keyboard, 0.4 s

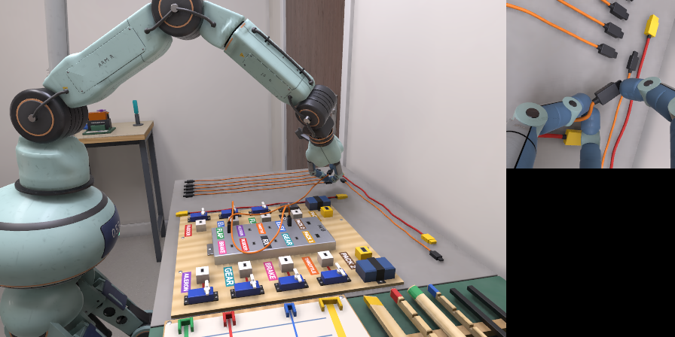R 199 317 872, 25 84 49, 96 -27 -3, 20, tips 0 -8 147, 33 19 147, -7 4 147. Base. Camera 367, -1 31 95, 100 4 0

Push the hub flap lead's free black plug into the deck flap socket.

> a1 s1 e12 x1
